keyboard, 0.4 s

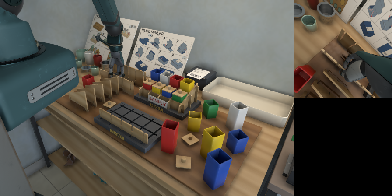R -176 432 924, -39 80 -46, 51 60 61, 0, tips 18 54 118, 23 65 102, 3 68 106. Base. Camera 498, 0 51 86, 100 0 0

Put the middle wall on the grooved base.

> r13
